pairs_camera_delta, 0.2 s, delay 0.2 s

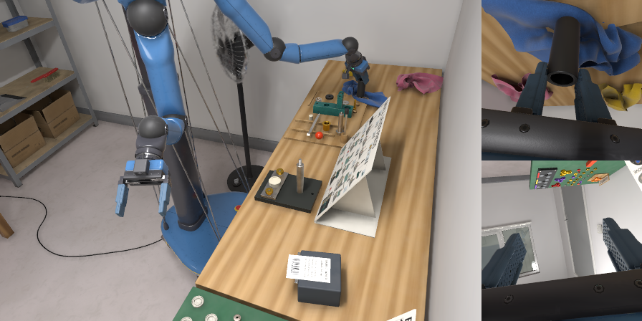R -236 118 880, -2 89 -45, 99 -4 -11, 94. L 567 -379 1735, 49 46 74, -59 -46 67, 35. Base. Camera 1717, -10 -78 -61

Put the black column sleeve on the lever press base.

R: position x=-1 y=+0 z=+0 | L: position x=-8 y=-64 z=-50 rotation rx=+0.0 ry=+0.0 rz=-0.1 grip=-10 | base forward=+0 left=+0 turn_left=+0.0
